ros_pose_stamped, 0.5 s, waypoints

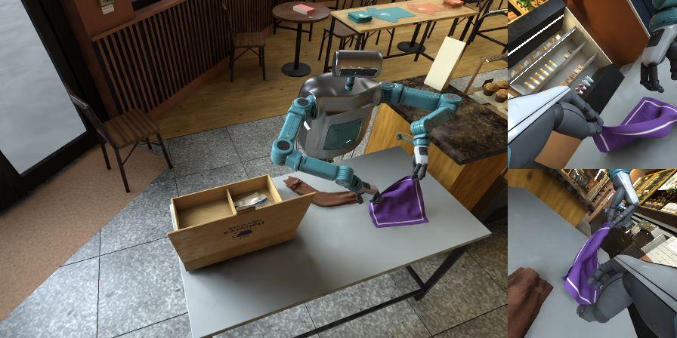R 562 -103 78, 8 16 -98, 35 92 18, 41, tips 15 19 124, 21 75 125, 4 75 126. L 580 100 184, 26 -12 -96, -87 40 -28, 0, tips 13 -40 125, 23 -48 125, 3 -50 125. Base. Camera 1232 -857 1162, -68 22 -70, 32 95 -2
right_pose: {position: {x: 0.5624, y: -0.1033, z: 0.0784}, orientation: {x: 0.180, y: 0.980, z: 0.087, w: 0.025}}
right_gripper: {position: 0.0409}
right_thumb: {thumb_x: 0.0147, thumb_y: 0.0186, thumb_z: 0.1240}
right_index: {index_x: 0.0215, index_y: 0.0746, index_z: 0.1252}
right_middle: {middle_x: 0.0037, middle_y: 0.0746, middle_z: 0.1258}
left_pose: {position: {x: 0.5802, y: 0.1001, z: 0.1836}, orientation: {x: -0.535, y: 0.833, z: -0.119, w: 0.077}}
left_gripper: {position: 0.0000}
left_thumb: {thumb_x: 0.0132, thumb_y: -0.0395, thumb_z: 0.1252}
left_index: {index_x: 0.0233, index_y: -0.0476, index_z: 0.1248}
left_middle: {middle_x: 0.0032, middle_y: -0.0497, middle_z: 0.1252}
base: {forward: 0.0000, left: 0.0000, turn_left: 0.000}

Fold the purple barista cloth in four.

right_pose: {position: {x: 0.5589, y: -0.0917, z: 0.0910}, orientation: {x: 0.342, y: 0.930, z: 0.126, w: 0.057}}
right_gripper: {position: 0.0407}
right_thumb: {thumb_x: 0.0146, thumb_y: 0.0184, thumb_z: 0.1240}
right_index: {index_x: 0.0215, index_y: 0.0743, index_z: 0.1248}
right_middle: {middle_x: 0.0041, middle_y: 0.0742, middle_z: 0.1257}
left_pose: {position: {x: 0.6020, y: 0.1015, z: 0.2414}, orientation: {x: -0.541, y: 0.825, z: -0.134, w: 0.090}}
left_thumb: {thumb_x: 0.0172, thumb_y: -0.0636, thumb_z: 0.1157}
left_index: {index_x: 0.0191, index_y: -0.0338, index_z: 0.1178}
left_middle: {middle_x: 0.0042, middle_y: -0.0435, middle_z: 0.1222}
base: {forward: 0.0001, left: -0.0002, turn_left: 0.000}
